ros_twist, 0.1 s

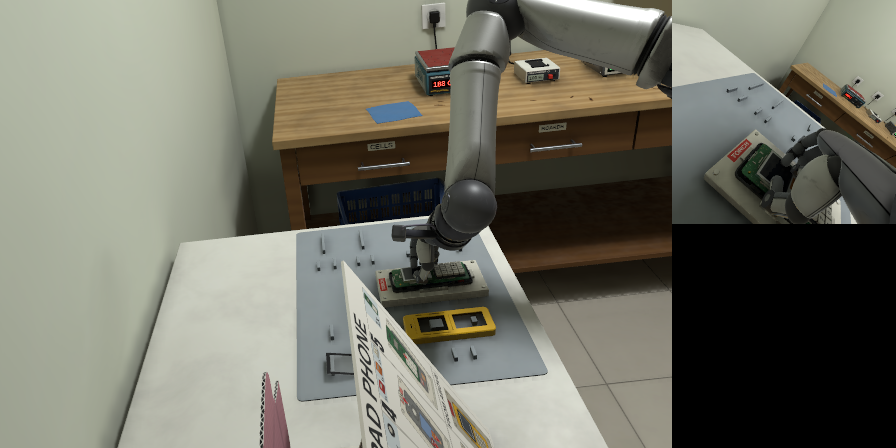R 432 -276 849, 25 -4 -97, -17 -99 0, 8, tips 14 24 90, 15 53 91, 6 37 63, -8 34 55. Base. Camera 696 491 1418, -16 -85 -50, -97 24 -9

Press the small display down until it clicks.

twist: {linear: {x: 0.001, y: 0.002, z: -0.028}, angular: {x: 0.00, y: 0.00, z: 0.00}}
gripper: {position: 0.003}
thumb: {thumb_x: 0.000, thumb_y: 0.000, thumb_z: 0.000}
index: {index_x: 0.011, index_y: -0.012, index_z: -0.003}
middle: {middle_x: 0.000, middle_y: 0.000, middle_z: -0.010}
ring: {ring_x: 0.000, ring_y: 0.000, ring_z: 0.000}
cmd_vel: {linear: {x: 0.000, y: 0.000}, angular: {z: 0.00}}
